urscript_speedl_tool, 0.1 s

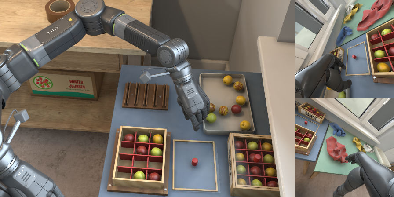R -234 847 421, 0 100 0, 90 0 -45, 96, tips 15 -12 123, 21 106 124, 4 106 125, -13 107 122, -28 104 102. L 136 947 729, 17 99 -1, -41 8 91, 22, tips 15 -21 124, 15 -73 126, 6 -43 74, -10 -40 66, -21 -39 59. Camera 1034, 0 76 66, 100 0 0

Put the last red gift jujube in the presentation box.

speedl(in_tool([0.000, 0.000, 0.000, 0.00, 0.00, 0.00]), a=5) # right
rq_move(0) # right
set_thumb([0.000, 0.000, 0.000]) # right
set_index([0.000, 0.000, 0.000]) # right
set_middle([0.000, 0.000, 0.000]) # right
set_ring([0.000, 0.000, 0.000]) # right
set_little([0.000, 0.000, 0.000]) # right
speedl(in_tool([-0.231, 0.016, 0.043, 0.08, -0.34, -0.42]), a=5) # left
rq_move(197) # left
set_thumb([0.000, 0.000, 0.000]) # left
set_index([0.000, 0.000, 0.000]) # left
set_middle([0.000, 0.000, 0.000]) # left
set_ring([0.000, 0.000, 0.000]) # left
set_little([0.000, 0.000, 0.000]) # left
